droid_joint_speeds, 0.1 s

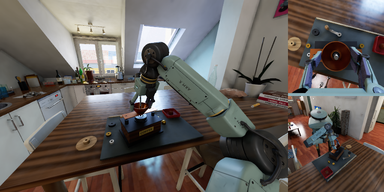R joints 42 109 -44 99 -71 106 28, 655 132 155, 32 30 -90, 69 -73 0, 77. Torso joints 599. Base. Head 13 19. Camera 247 21 352, 92 21 -33, 22 -97 0

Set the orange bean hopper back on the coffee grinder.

[0.02, -0.04, -0.01, 0.06, -0.01, -0.02, 0.02, 0.44, -0.001, 0.000, 0.000, 0.00, 0.00, 0.00]
